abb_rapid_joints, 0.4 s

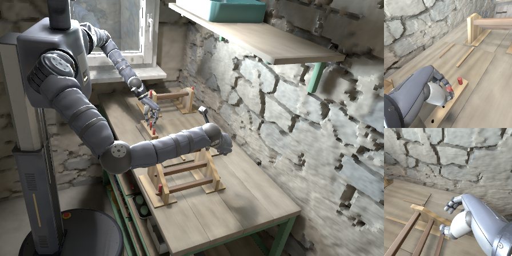R joints 53 41 -52 77 88 -53 10, 631 -157 234, -18 52 -84, 94 34 0, 36, tips 15 21 124, 24 73 125, 7 72 125, -10 40 66, -21 39 60. L joints 14 76 -60 118 23 -23 70, 385 264 84, -4 -33 -94, -99 13 0, 2, tips 15 -35 125, 16 -59 126, 7 -44 67, -10 -41 60, -21 -41 54. Torso joints 820. Base. Camera 368 -1132 907, 14 85 -51, 99 -10 12
T_ROB_R: MoveAbsJ [53.3,40.6,-52.3,77.4,87.8,-53.2,10.2], vmax, fine, tool0;
T_ROB_R: g_MoveTo 36.3;
T_ROB_R: Set_thumb [15.0,21.2,124.0];
T_ROB_R: Set_index [23.6,72.7,125.1];
T_ROB_R: Set_middle [6.6,72.3,125.0];
T_ROB_R: Set_ring [-9.6,39.9,66.1];
T_ROB_R: Set_little [-21.4,39.0,60.0];
T_ROB_L: MoveAbsJ [13.9,75.8,-59.6,118.3,22.8,-23.2,70.1], vmax, fine, tool0;
T_ROB_L: g_MoveTo 1.7;
T_ROB_L: Set_thumb [14.8,-34.7,124.7];
T_ROB_L: Set_index [15.6,-59.0,125.9];
T_ROB_L: Set_middle [6.7,-43.8,66.9];
T_ROB_L: Set_ring [-9.6,-40.8,59.5];
T_ROB_L: Set_little [-21.3,-40.7,53.9];
Set_torso [819.7];
Set_base [0.0,0.0,0.0];

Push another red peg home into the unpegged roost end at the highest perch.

T_ROB_R: MoveAbsJ [53.3,40.6,-52.3,77.5,87.8,-53.2,10.2], vmax, fine, tool0;
T_ROB_R: g_MoveTo 36.8;
T_ROB_R: Set_thumb [15.1,20.6,124.0];
T_ROB_R: Set_index [23.6,73.6,125.2];
T_ROB_R: Set_ring [-9.7,40.1,65.6];
T_ROB_R: Set_little [-21.2,38.9,60.0];
T_ROB_L: MoveAbsJ [18.2,83.0,-58.2,126.6,31.5,-26.5,67.8], vmax, fine, tool0;
T_ROB_L: g_MoveTo 0.0;
T_ROB_L: Set_thumb [15.1,-43.1,122.7];
T_ROB_L: Set_index [16.7,-51.0,123.6];
T_ROB_L: Set_middle [6.6,-43.7,66.6];
T_ROB_L: Set_ring [-9.7,-41.0,59.4];
T_ROB_L: Set_little [-21.0,-40.6,53.8];
